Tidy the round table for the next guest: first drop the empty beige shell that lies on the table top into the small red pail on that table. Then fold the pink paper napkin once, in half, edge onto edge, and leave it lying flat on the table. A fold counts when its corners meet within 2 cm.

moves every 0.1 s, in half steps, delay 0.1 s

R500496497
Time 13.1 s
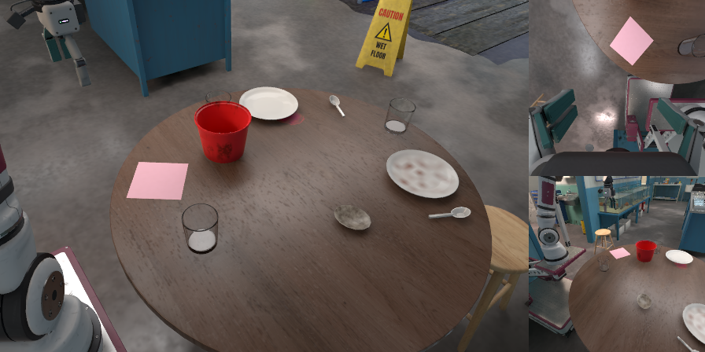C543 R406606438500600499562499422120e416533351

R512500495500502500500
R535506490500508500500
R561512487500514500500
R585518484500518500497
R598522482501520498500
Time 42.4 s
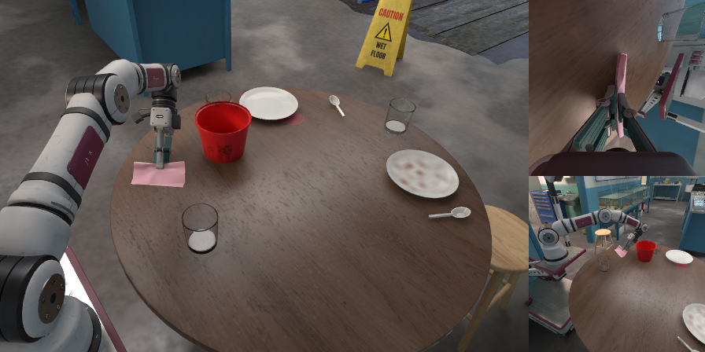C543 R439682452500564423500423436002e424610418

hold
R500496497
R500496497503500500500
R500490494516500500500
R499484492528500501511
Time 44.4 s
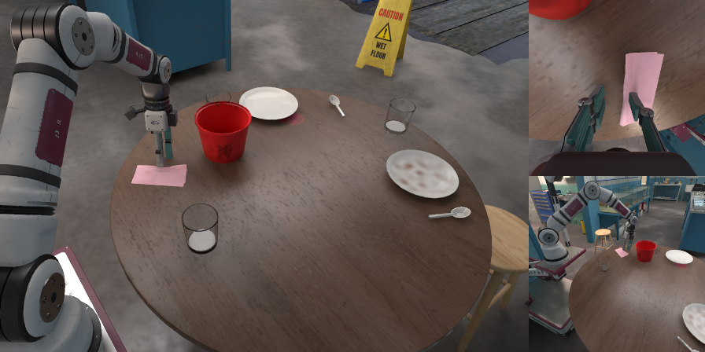C543 R439682459500599484500484401039e420567399

R501508496528500501500
R500500494516500500500
R500490497
R498476499
R498454499
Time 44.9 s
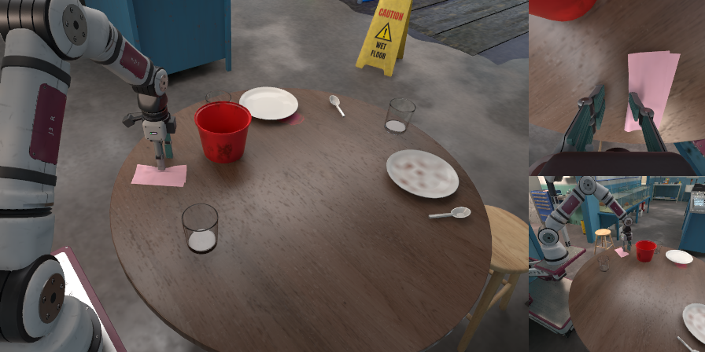C543 R439683459500600500500500400039e421562395

R500428497
R501414496500500500536
R500414494
R500428494500500500540
R500448494500500500540
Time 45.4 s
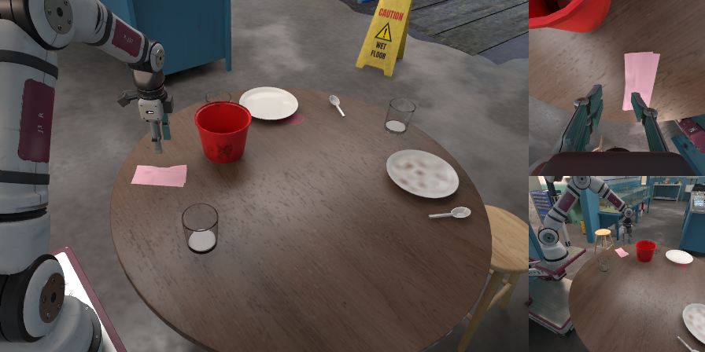C543 R439665459500600500500500400057e420554388

R500466494500500500531
R501482496
hold
hold
hold
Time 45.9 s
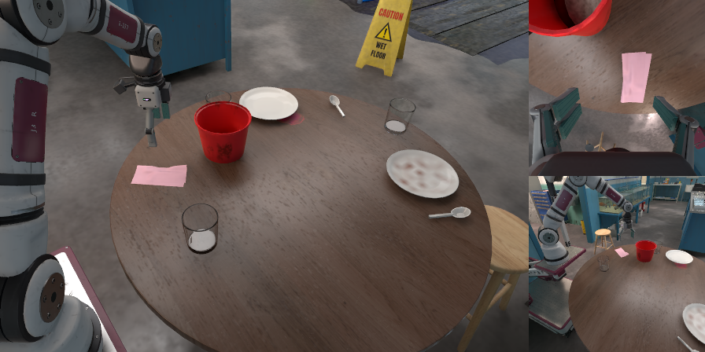C543 R439658458500600500500500400110e420551384

hold
hold
hold
hold
hold
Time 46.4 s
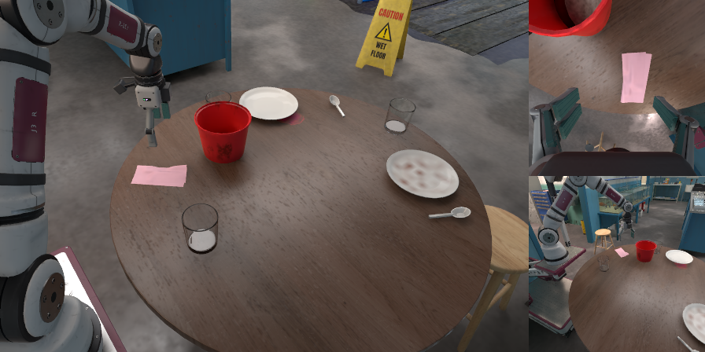C543 R439658458500600500500500400110e420551384

hold
hold
hold
hold
hold
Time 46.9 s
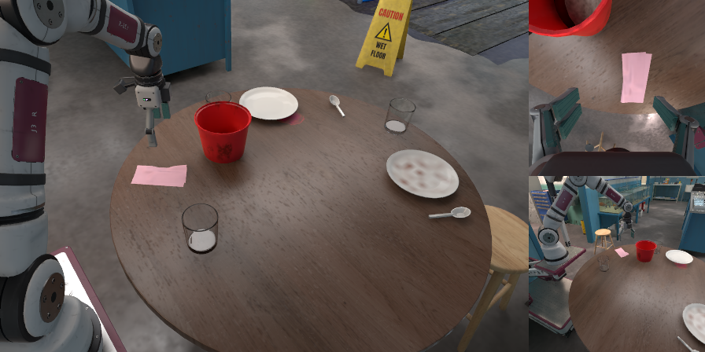C543 R439658458500600500500500400110e420551384

done
